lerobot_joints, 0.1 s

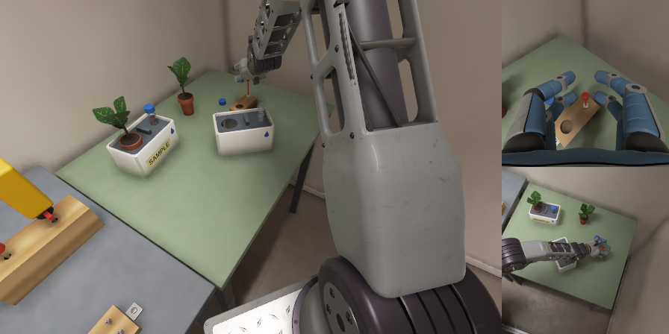R joints 9 43 96 -7 -14 95, 1086 -113 122, 81 -9 -58, -11 -99 1, 28, tips 18 -22 147, 18 22 147, -18 22 147, -18 -22 147. Torso joints 370. Base. Camera 300 163 539, 62 -23 -75, -34 -94 0
{"j1.pos": 8.6, "j2.pos": 43.4, "j3.pos": 96.4, "j4.pos": -6.7, "j5.pos": -14.4, "j6.pos": 94.8, "grip.pos": 22, "thumb_x.pos": 18.4, "thumb_y.pos": -22.1, "thumb_z.pos": 146.8, "index_x.pos": 18.4, "index_y.pos": 21.9, "index_z.pos": 146.9, "middle_x.pos": -18.4, "middle_y.pos": 21.8, "middle_z.pos": 146.6, "ring_x.pos": -18.4, "ring_y.pos": -22.0, "ring_z.pos": 146.7, "t1.pos": 370.0, "forward.pos": 0.0, "left.pos": 0.0, "turn_left.pos": 0.0}

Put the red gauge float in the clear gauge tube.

{"j1.pos": 8.6, "j2.pos": 43.7, "j3.pos": 96.2, "j4.pos": -6.6, "j5.pos": -14.5, "j6.pos": 94.7, "grip.pos": 22, "thumb_x.pos": 18.4, "thumb_y.pos": -22.1, "thumb_z.pos": 146.9, "index_x.pos": 18.4, "index_y.pos": 21.2, "index_z.pos": 146.1, "middle_x.pos": -18.4, "middle_y.pos": 22.1, "middle_z.pos": 146.7, "ring_x.pos": -18.4, "ring_y.pos": -21.6, "ring_z.pos": 146.8, "t1.pos": 370.1, "forward.pos": 0.0, "left.pos": 0.0, "turn_left.pos": 0.0}
